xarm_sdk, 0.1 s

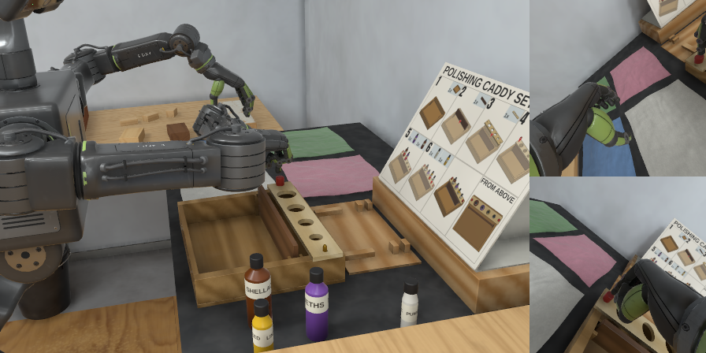R 505 168 112, 30 16 -94, 92 20 33, 0, tips 21 44 80, 18 48 124, 6 43 75, -10 40 66, -22 39 60. L 440 407 189, -1 0 -100, -100 0 1, 65, tips 15 -7 124, 21 -87 125, 4 -87 125, -13 -87 122, -28 -90 109. Base. Camera 244 -988 591, 18 91 -39, 98 -21 -5
right.set_servo_cartesian([505.2, 168.1, 112.3, 160.9, -5.2, 104.2])
right.set_gripper_position(0)
right.move_thumb(20.7, 44.0, 80.2)
right.move_index(17.5, 47.5, 124.3)
right.move_middle(6.2, 43.3, 74.5)
right.move_ring(-10.1, 40.2, 66.2)
right.move_little(-22.3, 38.8, 59.6)
left.set_servo_cartesian([440.4, 407.4, 189.4, 179.7, -0.2, -90.1])
left.set_gripper_position(578)
left.move_thumb(15.2, -6.9, 124.1)
left.move_index(21.2, -87.1, 125.2)
left.move_middle(3.8, -87.4, 125.2)
left.move_ring(-13.0, -87.3, 121.5)
left.move_little(-28.1, -89.5, 109.2)
base.move(0.0, 0.0, 0.0)

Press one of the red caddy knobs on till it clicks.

right.set_servo_cartesian([505.8, 168.2, 108.0, 160.9, -5.3, 104.2])
right.move_thumb(20.6, 44.0, 79.9)
right.move_index(17.4, 46.6, 124.9)
right.move_middle(6.1, 43.0, 74.6)
right.move_ring(-10.2, 40.2, 66.7)
right.move_little(-22.0, 38.9, 60.2)
left.set_servo_cartesian([440.4, 407.4, 189.3, 179.8, -0.1, -90.1])
left.set_gripper_position(577)
left.move_thumb(15.2, -6.6, 124.0)
left.move_index(21.2, -87.5, 125.2)
left.move_middle(3.8, -87.3, 125.1)
left.move_ring(-13.0, -87.5, 121.5)
left.move_little(-28.0, -89.5, 109.2)
base.move(0.1, 0.0, 0.0)
